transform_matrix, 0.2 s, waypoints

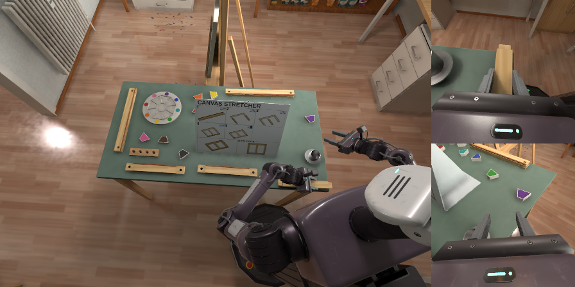R 392 -326 119, 74 27 -62, 34 -94 0, 51. L 216 -185 24, -29 -73 -62, -93 37 0, 35. Base. Camera 132 348 1089, 38 -13 -92, -32 -95 0
right matrix: 0.579 0.345 0.739 0.392 0.211 -0.939 0.272 -0.326 0.787 -0.001 -0.616 0.119; gripper: 0.051
left matrix: -0.231 -0.928 -0.293 0.216 -0.572 0.373 -0.730 -0.185 0.787 -0.001 -0.617 0.024; gripper: 0.035
base: 0.000 0.000 0.000

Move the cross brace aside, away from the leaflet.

right matrix: 0.579 0.344 0.739 0.392 0.211 -0.939 0.272 -0.326 0.788 -0.001 -0.616 0.119
left matrix: -0.229 -0.929 -0.291 0.216 -0.573 0.371 -0.731 -0.185 0.787 -0.001 -0.617 0.016; gripper: 0.001
